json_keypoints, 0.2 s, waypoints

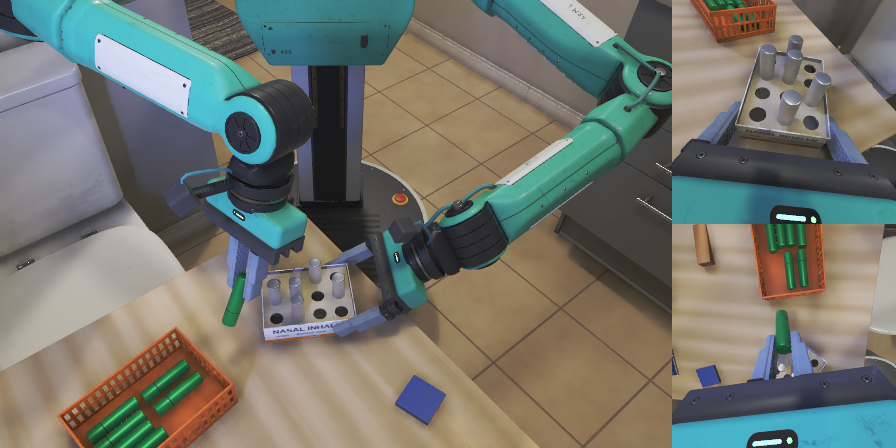R 714 -87 155, 22 -20 -95, -65 -76 1, 17. L 641 24 24, 11 -85 -51, -99 -13 0, 97. Camera 1116 22 696, -68 0 -74, 0 100 0
{"right": {"points": [687.4, -63.0, 269.8, 726.1, -73.4, 155.2, 701.9, -101.4, 155.5]}, "left": {"points": [627.7, 125.7, 85.0, 583.1, 16.0, 23.5, 699.2, 31.1, 23.7]}}

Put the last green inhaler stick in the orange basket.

{"right": {"points": [714.2, -89.7, 232.2, 771.4, -121.1, 130.3, 749.7, -144.8, 130.4]}, "left": {"points": [628.1, 126.0, 84.0, 585.9, 16.5, 22.5, 697.1, 31.0, 22.8]}}
